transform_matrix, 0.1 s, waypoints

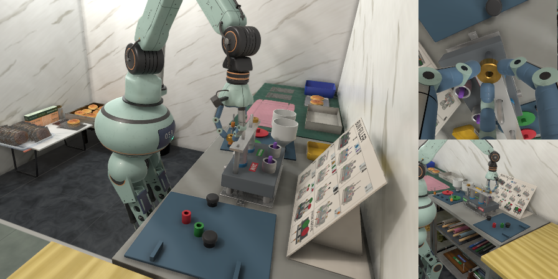R 430 -263 228, 0 0 -100, -65 76 0, 22, tips 0 -19 146, 18 10 147, -16 8 145. Base. Camera 604 -993 543, -29 87 -41, 94 34 5
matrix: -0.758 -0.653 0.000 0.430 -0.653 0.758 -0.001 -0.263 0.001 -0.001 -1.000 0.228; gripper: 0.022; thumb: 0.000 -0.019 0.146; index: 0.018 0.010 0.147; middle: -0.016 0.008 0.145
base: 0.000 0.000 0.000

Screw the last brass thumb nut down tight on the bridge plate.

matrix: -0.679 -0.735 0.007 0.440 -0.735 0.679 0.005 -0.233 -0.008 -0.002 -1.000 0.228; gripper: 0.007; thumb: 0.000 -0.011 0.142; index: 0.004 0.001 0.140; middle: -0.005 0.007 0.140
base: -0.001 0.000 0.000
